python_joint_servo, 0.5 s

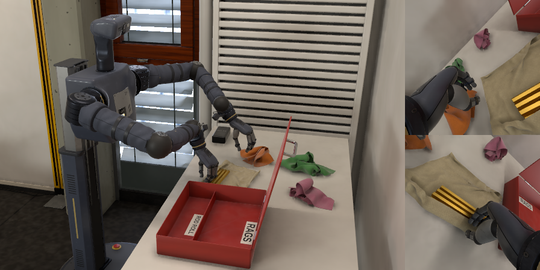R joints 75 8 -98 97 -129 85 -81, 452 69 831, -25 3 -97, 97 -9 -25, 16, tips 15 31 125, 21 61 125, 4 62 125, -12 63 122, -28 65 109. L joints 86 61 -102 111 46 -50 62, 566 254 899, 7 -1 -100, -99 12 -7, 23, tips 15 -28 124, 21 -65 125, 4 -66 125, -13 -66 121, -27 -68 110. Torso joints 681. Base. Camera 1031 -1624 1747, -31 87 -38, 94 33 0
right.servo_j([1.312, 0.132, -1.712, 1.696, -2.245, 1.487, -1.405])
right.gripper.move(0.016)
right.move_thumb(0.015, 0.031, 0.125)
right.move_index(0.021, 0.061, 0.125)
right.move_middle(0.004, 0.062, 0.125)
right.move_ring(-0.012, 0.063, 0.122)
right.move_little(-0.028, 0.065, 0.109)
left.servo_j([1.499, 1.064, -1.787, 1.935, 0.796, -0.876, 1.081])
left.gripper.move(0.023)
left.move_thumb(0.015, -0.028, 0.124)
left.move_index(0.021, -0.065, 0.125)
left.move_middle(0.004, -0.066, 0.125)
left.move_ring(-0.013, -0.066, 0.121)
left.move_little(-0.027, -0.068, 0.110)
torso.move(0.681)
base.move(0.000, 0.000, 0.000)

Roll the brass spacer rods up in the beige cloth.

right.servo_j([1.305, 0.130, -1.721, 1.740, -2.254, 1.510, -1.364])
right.move_thumb(0.015, 0.031, 0.124)
right.move_index(0.021, 0.062, 0.125)
right.move_middle(0.004, 0.063, 0.125)
left.gripper.move(0.022)
left.move_thumb(0.015, -0.028, 0.125)
left.move_ring(-0.013, -0.066, 0.122)
